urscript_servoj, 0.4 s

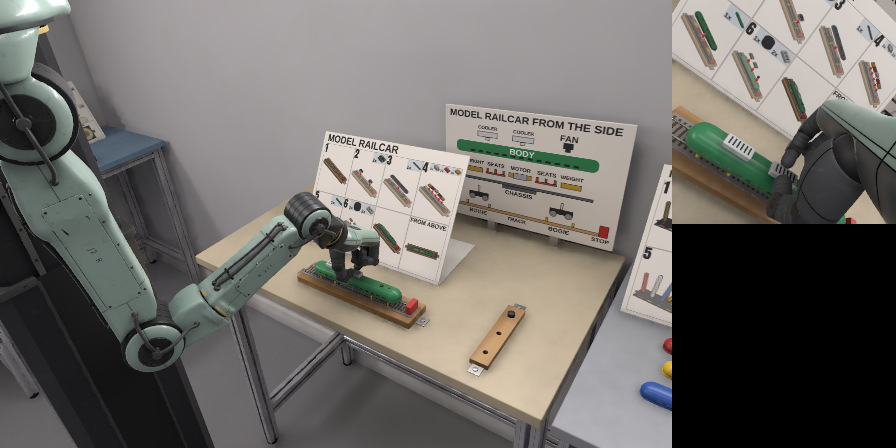R joints -70 0 117 14 -80 -19, 181 467 61, 0 4 -100, -2 100 4, 4, tips 23 39 128, 25 69 130, 8 54 75, -14 51 67. Torso joints 706. Base. Camera 807 -178 723, -62 60 -51, 74 67 -12
servoj([-1.2181, -0.0039, 2.0480, 0.2366, -1.3985, -0.3365])
rq_move(247)
set_thumb([0.023, 0.039, 0.128])
set_index([0.025, 0.069, 0.130])
set_middle([0.008, 0.054, 0.075])
set_ring([-0.014, 0.051, 0.067])
set_torso([0.706])
set_base([0.000, 0.000, 0.0000])

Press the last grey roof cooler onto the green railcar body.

servoj([-1.2194, -0.0055, 2.0448, 0.2357, -1.3930, -0.3370])
rq_move(255)
set_thumb([0.023, 0.043, 0.126])
set_index([0.025, 0.064, 0.128])
set_base([0.000, 0.000, 0.0004])
